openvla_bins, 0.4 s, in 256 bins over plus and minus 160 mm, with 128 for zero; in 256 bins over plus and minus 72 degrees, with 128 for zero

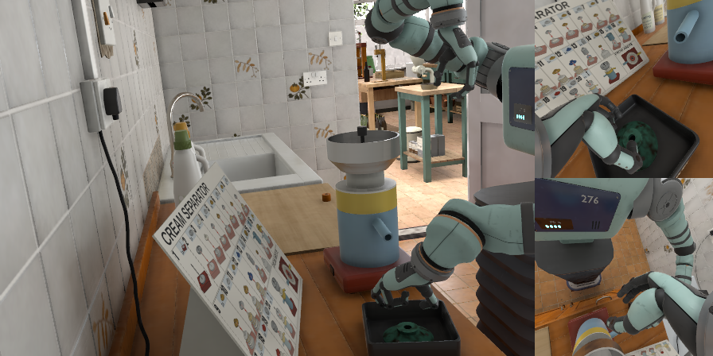R 350 -177 1057, -22 76 61, 59 60 -54, 34, tips 13 16 105, 21 63 105, 5 62 105. L 232 218 907, 27 81 52, 94 -9 -34, 28, tips 12 -11 91, 13 -67 92, 5 -36 57. Base. Camera 502, -10 -97 -23

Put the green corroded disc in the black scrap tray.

128 128 128 128 128 128 107 128 128 128 128 128 128 128 128 128 136 75 117 128 128 128 88 128 128 128 128 128 128 128 128 130 128 128 128
